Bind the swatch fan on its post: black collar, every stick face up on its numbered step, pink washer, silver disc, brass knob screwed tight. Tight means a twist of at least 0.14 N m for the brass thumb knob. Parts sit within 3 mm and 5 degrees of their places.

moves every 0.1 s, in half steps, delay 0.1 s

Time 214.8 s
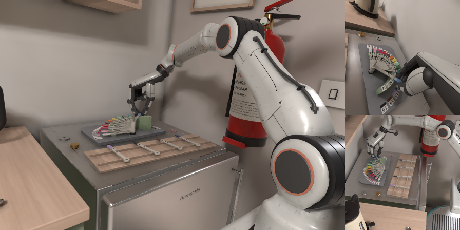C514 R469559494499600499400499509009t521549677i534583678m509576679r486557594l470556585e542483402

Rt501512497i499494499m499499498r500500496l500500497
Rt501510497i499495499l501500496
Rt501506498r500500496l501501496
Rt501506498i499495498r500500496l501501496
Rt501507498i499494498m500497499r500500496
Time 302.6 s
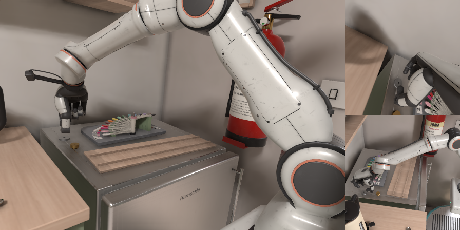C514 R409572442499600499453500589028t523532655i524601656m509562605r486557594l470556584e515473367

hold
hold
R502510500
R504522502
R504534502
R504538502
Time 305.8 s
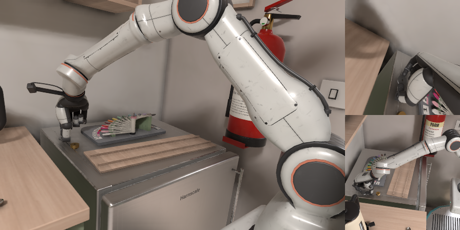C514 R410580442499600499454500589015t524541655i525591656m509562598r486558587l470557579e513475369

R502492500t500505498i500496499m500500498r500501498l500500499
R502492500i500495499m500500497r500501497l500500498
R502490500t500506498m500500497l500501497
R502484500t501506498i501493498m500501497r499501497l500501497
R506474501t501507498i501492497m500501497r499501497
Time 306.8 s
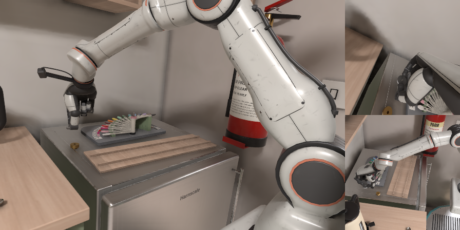C514 R420566447497600499454500589015t525541655i524591657m509564591r486561580l469560573e526466366

R600434538495500505500
R604440540495500505500
R608448541496500504500
R610468541496500504500
R612484543495500505500
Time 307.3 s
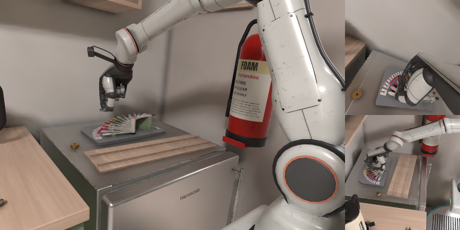C514 R447551457491600496453499588015t525541655i524591657m509563590r486561580l469560573e544456362

R600496538
R579502529498500504500
R548510516
R521516507
R506512501
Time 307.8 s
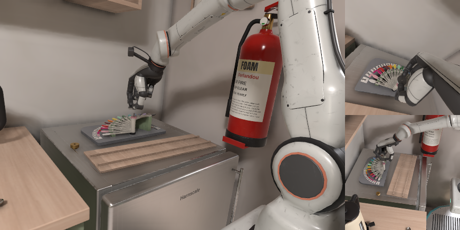C514 R467551465487599494453499588015t525541655i524591657m509563590r486561580l469560573e550455362

hold
hold
hold
hold
Rt500508497i502491496m500501499r500500499
hold
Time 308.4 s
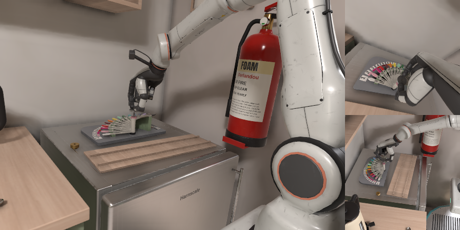C514 R467553466487599494453499588015t525541655i524591657m509563590r486561580l469560573e550455362

hold
hold
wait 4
R500500496
R502504496500500498500
R502506498
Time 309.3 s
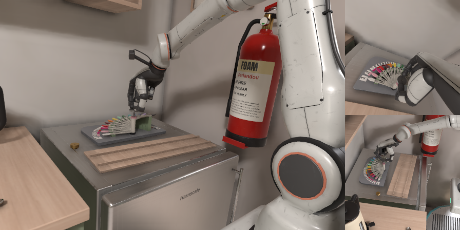C514 R467553465488599494453500588015t525541655i525591657m509564589r486561579l469560572e550455362

R502504500502500498500
R502504500
R502502498500500500500
R502504496
R502504498
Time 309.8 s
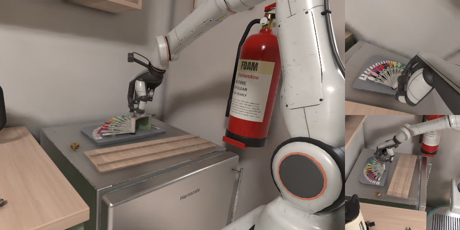C514 R467555466489599494453500588015t525541655i525591657m509564589r486561579l469560572e550455363

R502506498
R502506498
R502506498
R500506498
R500506498
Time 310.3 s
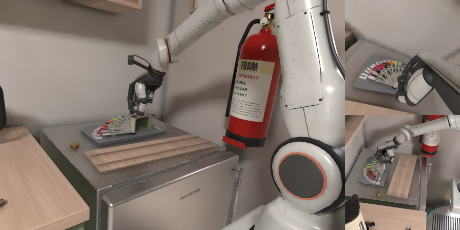C514 R467557465489599494453500588015t525541655i525591657m509564589r486561579l469560572e549455363

R502502498
hold
hold
Rt501506498i501493497
Rt500502499i500498499
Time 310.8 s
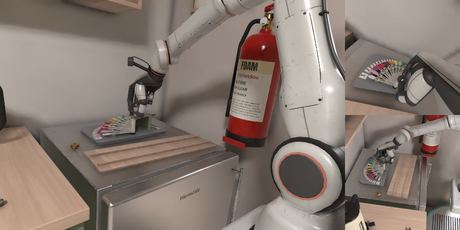C514 R467558465489599494453500588015t525541655i525591657m509564589r486561579l469560572e549456364

Rt500499500i500501500
Rt500498500i500502500
Rt500497500i500503500
Rt499495500i499506500m500499505r500498503l501498503
Rt499495500i499506500m500498510r500498505l500498504
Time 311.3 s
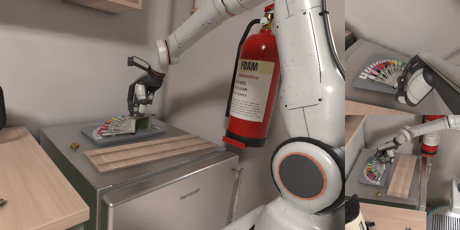C514 R467558465489599494453500588020t524538655i525594657m509564590r486561580l469559573e549455363

Rm500497511r500497510l501497508
Rm500499509l500499505
Ri500500499m499500506r500500505l500500504
Rr500500503l500500502
Rm500500502r500500503l501500502
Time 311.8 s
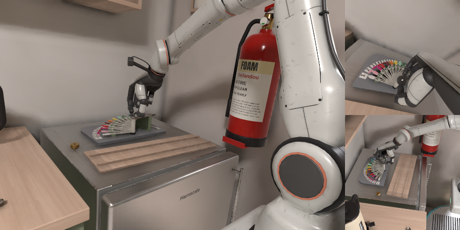C514 R467558465489599494453500588024t524534655i524598656m509562604r486558590l469557581e549455364

Rl501500502
Rm500500501r500499502l501500502
Rr500499502l500499502
hold
Rl500499501
R502496498
R502494500
R502488500
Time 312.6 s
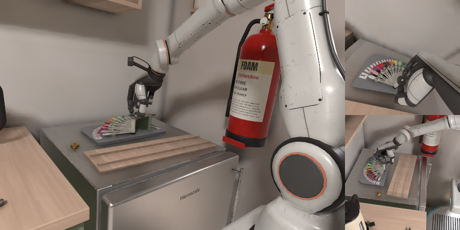C514 R467558465489599494453500588024t524534655i524598656m509562605r486557594l469555585e549455363

R502480498
R502464498
R502454498
R502462498
R500474500
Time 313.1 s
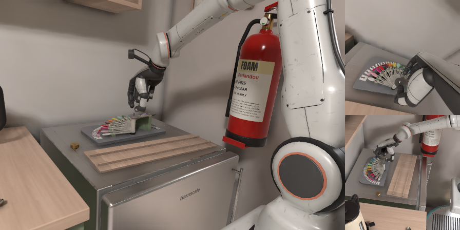C514 R467550465489599495453499588024t524534655i524598656m509562605r486557594l469555585e551454361

R500486500
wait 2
R502498498
Ri500501501
Rt500497505i499506508m500500506
Rt500484517i501521519m499502529
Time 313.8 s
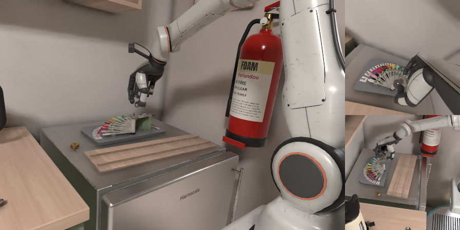C514 R467548465489599494453500588026t524534656i524600659m509562606r486557594l469555585e551454361

Rt500470522i502538520m498531559
Rt501460515i505540511m500576563
Rt499467504i507522503m501574540
Rt498481498i508507499m502553512
Rt497492498i505503499m501523500
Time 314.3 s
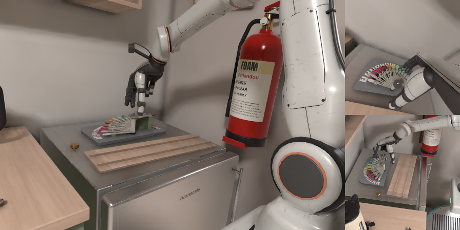C514 R467548465489599494453500588133t523487676i531644678m508638678r486557594l469555585e551454361

hold
hold
R495500491t500503501i501494501m500497500
R484504482t500508501i500488501m500490500
R468510464502498498500t500513501i500486501m500488500
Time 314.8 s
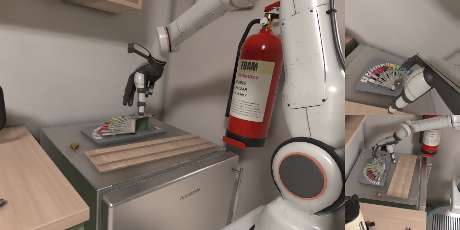C514 R466548464489599494453500588133t521488676i534641678m508644678r486557594l469555585e551454360

R452516448502496496500t500513501i500489500m501488500
R433522432503492494500t500511500i500489500m501488500
R421526420503492494500t500512500i500489500m500488500
R415526414503492494500t500511500i500489500m500488500
R415526414503492494500t500511500i500489500m500488500
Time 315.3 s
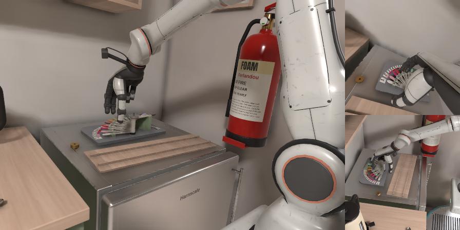C514 R448554446494600496448500586094t521508677i533622678m509625678r486557594l469555585e545455357

R415528414503492494500t500510500i500489500m500488500
R421528418502492496500t500510500i500488500m500488500
R432524428502492498500t500509500i500488500m500488500
R450524446502494498500t500510500i500488500m500488500
R471524468t500510500i500489500m500488500
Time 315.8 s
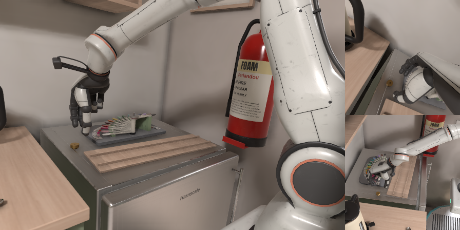C514 R428562426499600499443500582060t521523677i533603678m509605678r486557594l469555585e535458355

R490522485t500510500i500494500m500495500
R500512496t500510500i500496500m500495500
Rt500501499i500497499r500500499
Rt500504499i500496499m500494499r500501497l501501498
Rt500503500i501500500m500499500r499500500l501500500
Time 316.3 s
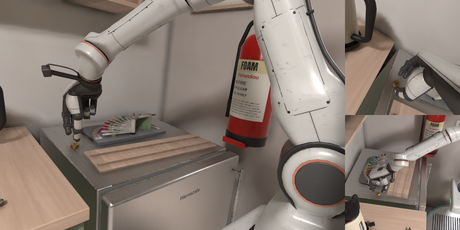C514 R426566424499600499443500582041t521533676i533594678m509596678r486557593l470556584e533458356

Rt500505500i500499500m500499500r499500500l501500500
R504498500t500500501i500502500m500502500r500500502
Rt500501500m500501500
hold
Rt500501500
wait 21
R504496500
hold
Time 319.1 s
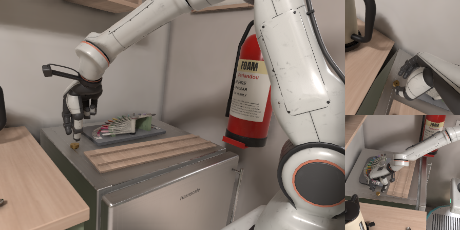C514 R426566424499600499443500582038t521537677i534596678m509596678r486557594l470556584e533458356

hold
R502498500
R502500500
R502510502
R504522502
R504536502
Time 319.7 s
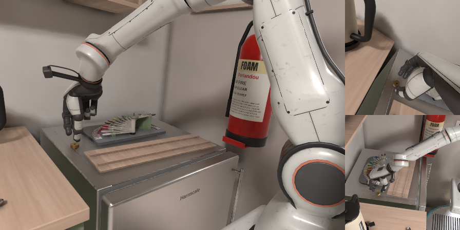C514 R427568424499600499442500582038t521537677i534596678m509596678r486557594l470556584e532459356

R504540500
R504532500
R502516500
R502504500
hold
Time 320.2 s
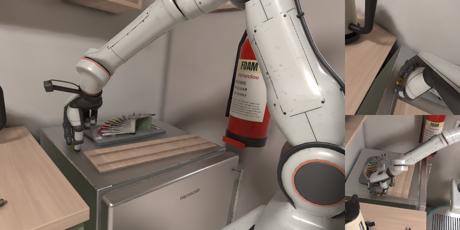C514 R427575425499600499443500582038t521537677i534596678m509596678r486557594l470556584e530460358

Rt500503500i500499500m500498500
Rt500505500i500497500m500495500
hold
Rt500506499i500497500m500495500
Rt500505499i500497500m500495500
Rt500505500i500497500m500495500
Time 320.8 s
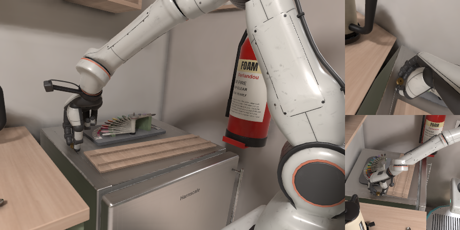C514 R427575425499600499443500582027t521542676i534592678m509589678r486557594l470556584e530460358

Ri500497500m500495500
Rt500503500i500497500m500495500
Rt500500499i500497501m500500499
Ri500496501m500501500
Ri500495500
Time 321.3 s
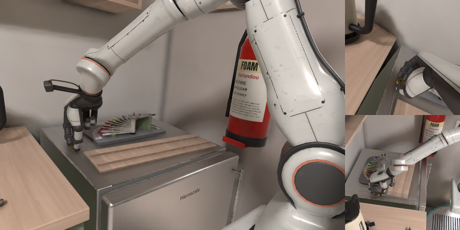C514 R427575425499600499443500582023t522543676i534587678m509587678r486557594l470556584e530460358

Rt500499500i500493499
Rt500501500i500498499m500499499
Rt500505499i499498499m500497499r500500498l500500499
Rt501510498i499497499m500496498r500500496l500500496
Rt501511498i499496499m500496499r500500496l501500496
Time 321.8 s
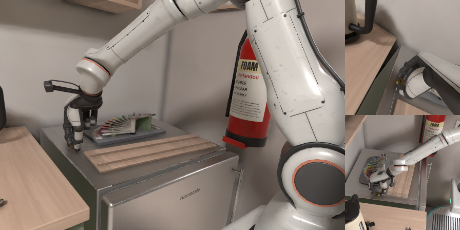C514 R427575425499600499443500582020t521543676i534585678m509585677r486557592l470556583e530460358

Ri499495499r500500496l501501496
Rm499496499r500500496l501501496
Rr500500496
Rr500501496l500501497
Rr500501496l500501497
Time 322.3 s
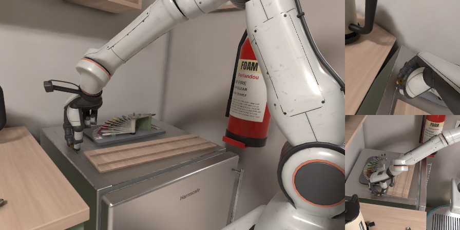C514 R427575425499600499443500582019t521544676i533585678m508585678r486557586l470557577e530460358

hold
R504498498r499501496l500501497
R504496498
R502492500
R502488500r500502498l500501499
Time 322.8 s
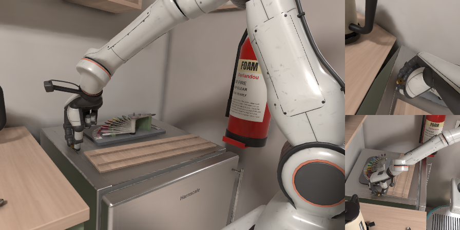C514 R427575425499600499443500582019t521544676i533585678m508585678r486558581l469558573e530460358

R502478500
R506470503500498500500
R522458521500494500500
R544454539500490500500
R562452558500484500500
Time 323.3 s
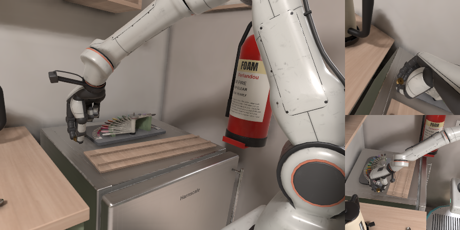C514 R431567429499600499439500579019t521544676i533585678m508585678r486560580l469559572e535458357

R571454567500482500500
R573458569500480500500
R573458569500480500500
R574458569500480500500
R578456574500480500500
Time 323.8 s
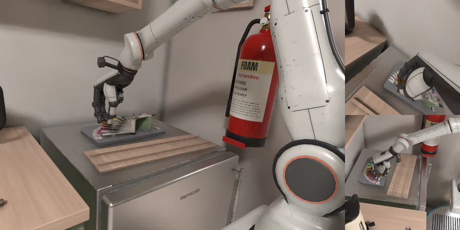C514 R450555448499600500426499567019t521544676i533585678m508585678r486560580l469559572e546455360

R576454573500480500500
R572458569500480500500
R562466558500484500500
R542486537500490500500
R524504519500494498500
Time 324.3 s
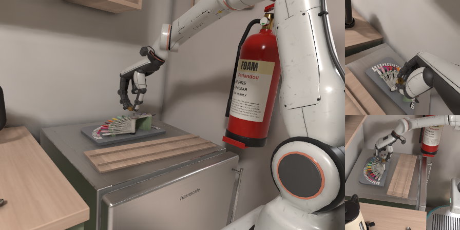C514 R466546465498600500416498554019t521544676i533585678m508585678r486560580l469559572e550456365

R509512505
hold
hold
hold
hold
hold
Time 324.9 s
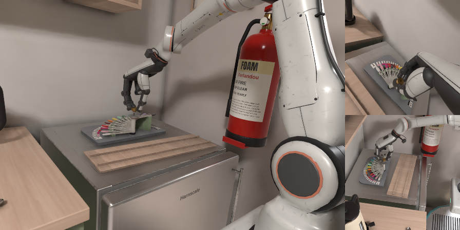C514 R468548465499600500415499553019t521544676i533585678m508585678r486560580l469559572e550456367

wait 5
R500498498
hold
R500498498
hold
hold
R502500498
R502502498
R502504498
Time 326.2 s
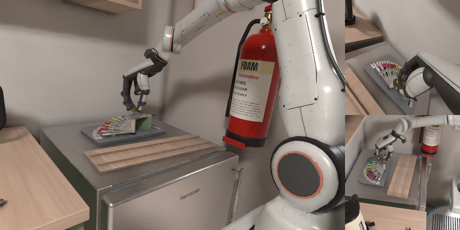C514 R467548465499600500415499553019t521544676i533585678m508585678r486560580l469559572e550456367

R500502500
R500502500
R502502498
R502502498
R502502498t501507498i500494498m500496498r499501500
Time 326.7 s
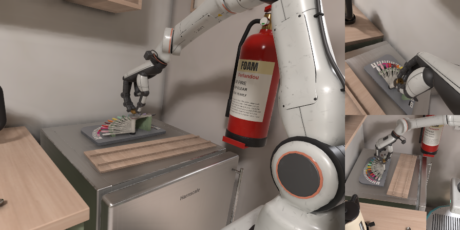C514 R467549465499600500415499553015t522547676i533583678m508584677r486560579l469559572e550457367

hold
R502500498
R502502498
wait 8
Rt500504499i499497499m500498499
R500502498t500499500i500499500m500499500
Ri500501500m500501500
Rt500499500i500502500m500502500
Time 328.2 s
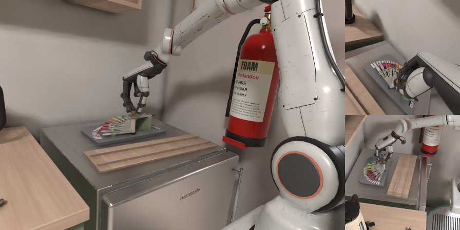C514 R467550465499600500416499554019t521544676i535584678m508585677r485561579l469559572e549457367

R502502496t500498500i500503500m500503500
Rt500498500i500503500m500503500
Rt500493500i500510500m500509500r500498505l501498504
Rt500495500i499508500m501510500l500498504
Ri499506500m501507501r501498510l500497508
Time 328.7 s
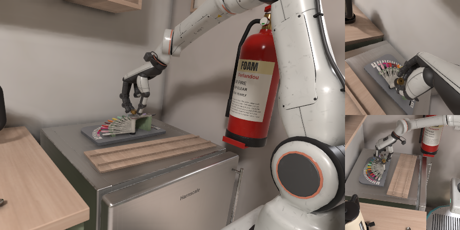C514 R467550465499600500415499553034t521538676i535594678m508594677r485559583l469558576e550457367

Rm501501501r501498507l500499505
Rr501500505l500500504
Rm500499500r500500503l501500502
R500500500r499500503l501500502
Rl501500502
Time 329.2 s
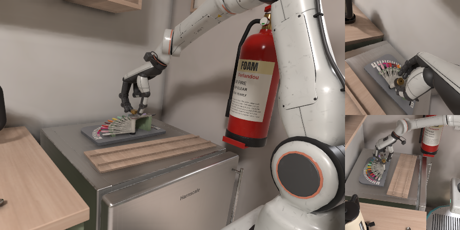C514 R467550465499600500415499553036t521538676i534595678m509595678r486558592l469556582e549457367

R496500502r500499502l500500502
R487500507
R479500506l501499501
R474498497t500500501l501499501
R471498493t501504500
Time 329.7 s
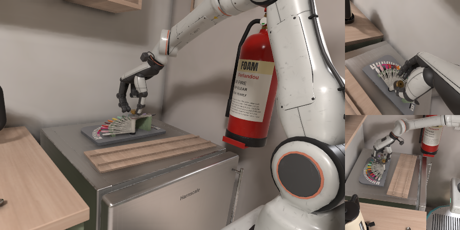C514 R463551466500600500415500553042t520531677i534595678m509595678r486557594l470556584e547458369

R470498497t502508500
R473498507t502512499
R478498518t500514498
R487498527t497514498
R500498530t495510498
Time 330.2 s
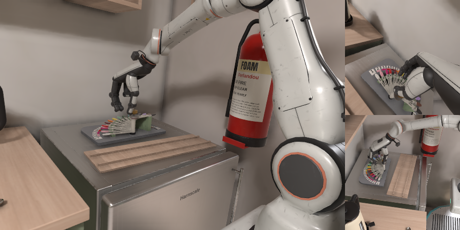C514 R456551468500600499416500554033t527541677i534595678m509595678r486557594l470555584e544460372

R513496528t493504499
R522498523t493499499
R529498513t494495500
R532498504t496492501
R529498491t497489502
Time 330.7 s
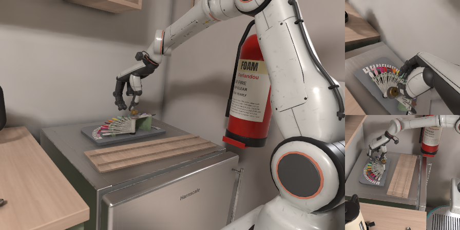C514 R461551473499600500416499554025t519549674i534595678m509595678r486557594l470555584e545461374

R524500481t500487503
R517502472t502486503
R506502466t505486503
R494502467t509491502
R483498474t510497501
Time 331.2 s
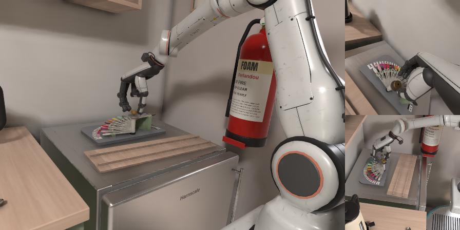C514 R464551468499600500415499553044t516530677i534595678m509595678r486557594l470555584e548458370

R476498483t509502500
R472498495t506506500
R475498507t503508499
R480498516t500509499
R489498523t498510498
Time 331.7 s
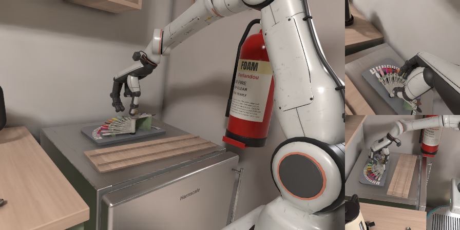C514 R457551467500600500416500554042t528532678i534595678m509595678r486557594l470555584e544460371

R501498526t495509498
R513496528t493506499
R523496525t491502500
R528498515t490497501
R534500504t491493501
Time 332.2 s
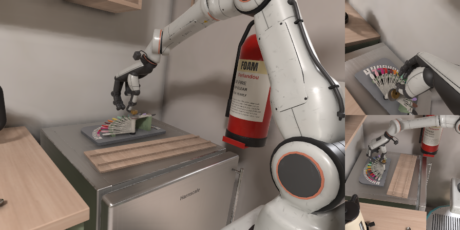C514 R459550473499600500416499554026t523548675i534595678m509595678r486557594l470555584e544461375

R533502492t494489502
R526502481t497486502
R515502472t501486503
R506500466t505488502
R496500469t508493502
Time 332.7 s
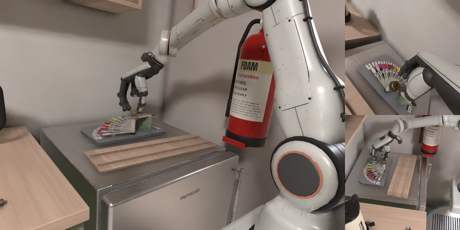C514 R464551469499600500415499553040t513533677i534595678m509595678r486557594l470555584e547458370

R485498476t509498501
R476500483t508503500
R473498493t507506499
R475498505t505509499
R480498516t502511499
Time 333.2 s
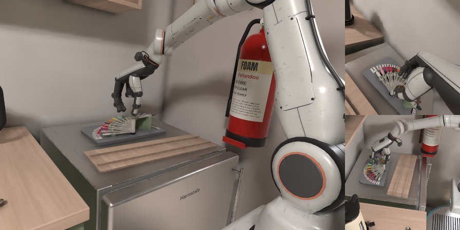C514 R458551466500600500415500553045t525529678i534595678m509595678r486557594l470555584e545459370

R489496523t499511499
R499496528t496511498
R511496529t494508498
R523498525t491503499
R529498513t492498500
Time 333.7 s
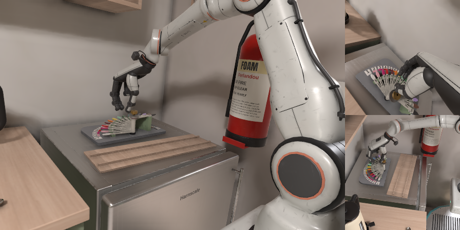C514 R458551472499600500416500554027t526547675i534595678m509595678r486557594l470555584e543461375

R532500502t492494501
R531500492t494490502
R528500481t497486503
R517502472t501484503
R508502467t504486503
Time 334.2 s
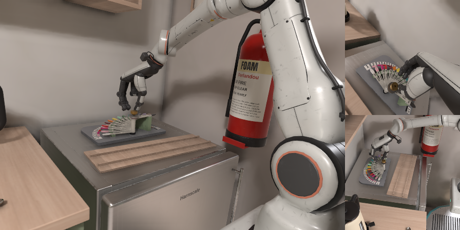C514 R464550471499600501415499553033t513541675i534595678m509595678r486557594l470555584e547459372

R494502467t508490503
R483500474t509496502
R476500483t509501500
R472498495t507506499
R475498505t504508499
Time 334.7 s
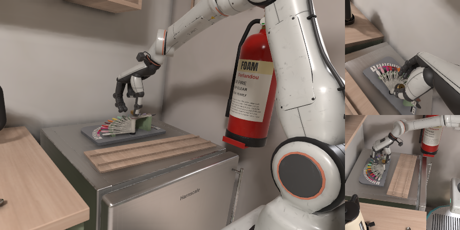C514 R460551465499600500415500553046t524528678i534595678m509595678r486557594l470555584e546459370

R482498514t501510499
R489496523t499511499
R501498528t496510498
R513496528t494508498
R523498523t491503499
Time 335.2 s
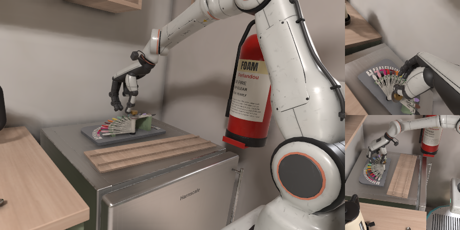C514 R457551471499600499416500554030t528544676i534595678m509595678r486557594l470555584e543461374

R529498513t491498500
R532500504t492494501
R533500492t493490502
R528500481t496486503
R519500472t500484503
